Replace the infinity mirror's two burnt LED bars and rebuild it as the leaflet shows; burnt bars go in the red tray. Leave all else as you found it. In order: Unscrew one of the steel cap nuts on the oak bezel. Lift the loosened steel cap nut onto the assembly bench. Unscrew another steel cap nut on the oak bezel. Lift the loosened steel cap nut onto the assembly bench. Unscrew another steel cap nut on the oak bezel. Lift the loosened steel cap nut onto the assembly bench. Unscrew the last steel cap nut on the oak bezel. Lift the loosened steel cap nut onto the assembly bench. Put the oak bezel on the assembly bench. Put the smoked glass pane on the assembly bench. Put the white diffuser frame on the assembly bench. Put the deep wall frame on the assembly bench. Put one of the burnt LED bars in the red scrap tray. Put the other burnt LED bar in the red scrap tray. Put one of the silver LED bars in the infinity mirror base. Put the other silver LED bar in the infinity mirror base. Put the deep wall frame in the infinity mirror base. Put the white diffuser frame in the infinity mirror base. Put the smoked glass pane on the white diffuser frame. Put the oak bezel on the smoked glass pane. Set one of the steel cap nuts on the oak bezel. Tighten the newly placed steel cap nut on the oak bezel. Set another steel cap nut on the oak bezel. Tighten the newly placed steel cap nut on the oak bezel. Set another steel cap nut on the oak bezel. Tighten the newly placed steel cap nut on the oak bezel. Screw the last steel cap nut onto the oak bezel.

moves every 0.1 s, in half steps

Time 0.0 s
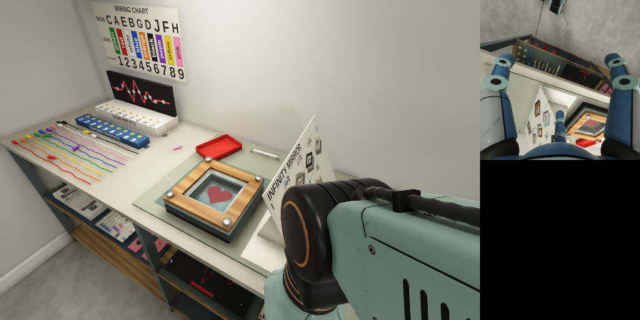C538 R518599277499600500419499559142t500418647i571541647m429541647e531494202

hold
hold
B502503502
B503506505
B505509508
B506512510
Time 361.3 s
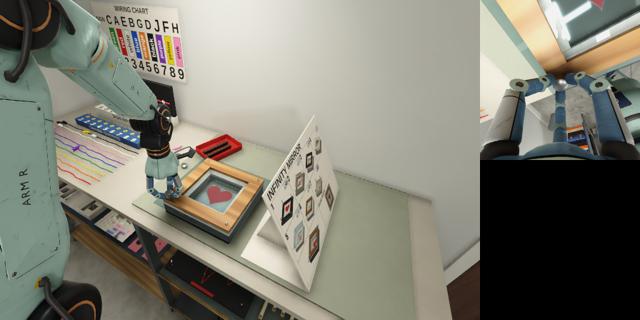C538 R447626373500600501503501400020t500483646i516509646m485510646e438501313

hold
Rt500514493i480491489
Rt500511495i485493492m513490492
R498502499500498500500t500504499i495498498m505497498
R498502499500488500500t500499500i501500500m499501500
R498502499498450499500t500497500i502501500m497502500
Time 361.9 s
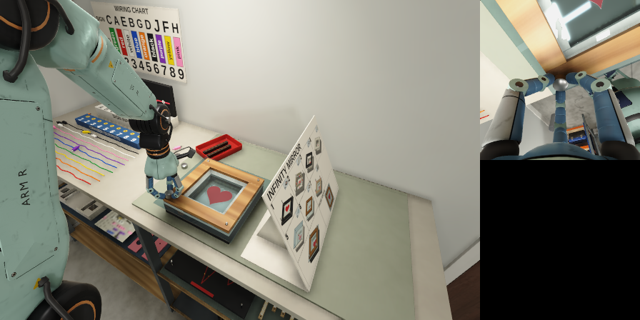C538 R447626373500600500510500400023t500481647i518510647m484510646e438501313

R498502499498410499500i502501500
R498500499499390502500t500498500m498501500
R500500500499386502500t500499500
R500500500500388500500
R500500500500390500500
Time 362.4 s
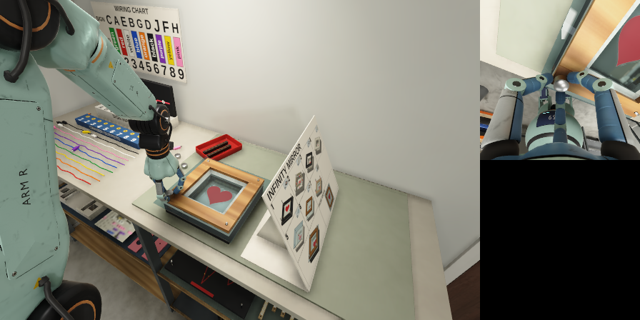C538 R447626373500600500590500456027t500479646i520511647m482512646e438502313

R500498500498388501500t500499500m499500500
R500498500498386501500i500501500
R500500500500388500500t500499500m499500500
R500500500500388500500t500499500
R500500500499388502500
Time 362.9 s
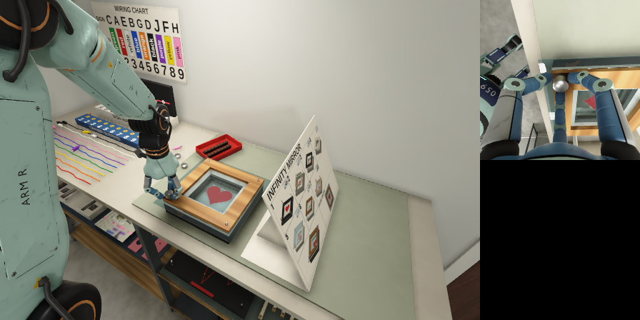C538 R447626372500600500582500557029t500477646i520511647m481512646e438501313

R500500500498388501500
R500500500498388499500
R500500500500388500500
R500500500499388502500
R500500500498388501500
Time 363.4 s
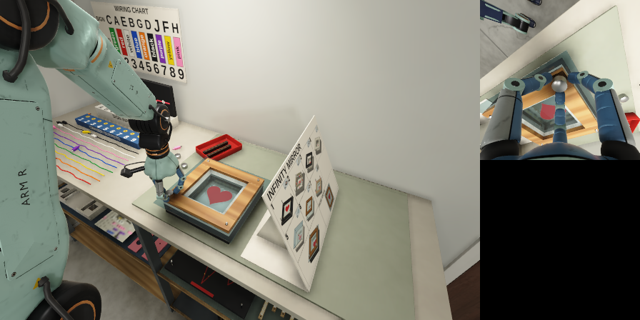C538 R447626372500600500491500600030t500477646i520512647m480512646e438501313

R500500500498388499500
R500500500500388500500
R500500500499388502500
R500500500499390502500
R500500500500390500500
